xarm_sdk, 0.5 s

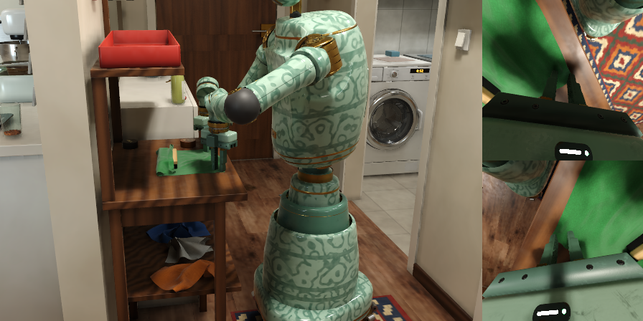R 368 -108 793, 0 1 -100, 70 72 0, 20. L 362 109 793, 1 -1 -100, -71 70 -1, 20. Base. Camera 567 1635 1324, -17 -93 -31, -98 18 0
right.set_servo_cartesian([368.4, -108.0, 793.2, 179.8, -0.3, 135.7])
right.set_gripper_position(153)
left.set_servo_cartesian([361.8, 109.5, 793.3, -179.5, 0.1, -134.6])
left.set_gripper_position(154)
base.move(0.0, 0.0, 0.0)

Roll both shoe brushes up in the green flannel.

right.set_servo_cartesian([369.6, -106.6, 790.7, 179.5, -0.1, 135.6])
right.set_gripper_position(92)
left.set_servo_cartesian([363.4, 108.2, 790.6, -179.7, 0.1, -134.7])
left.set_gripper_position(90)
